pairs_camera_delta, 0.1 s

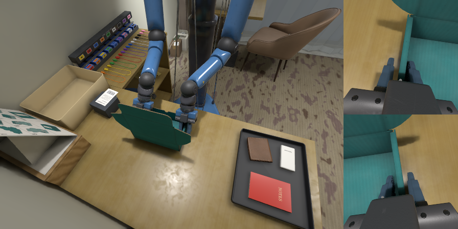R -166 40 841, -21 91 36, -94 -29 18, 29. L 64 96 777, -6 95 32, -92 -17 35, 28. Base. Camera 1543, -8 -58 -81

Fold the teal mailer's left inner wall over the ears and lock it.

R: position x=+0 y=+0 z=+0 rotation rx=-0.1 ry=+0.8 rz=-0.2 | L: position x=+0 y=+0 z=+0 rotation rx=+0.3 ry=-0.6 rz=+0.4 | base forward=+0 left=+0 turn_left=+0.0
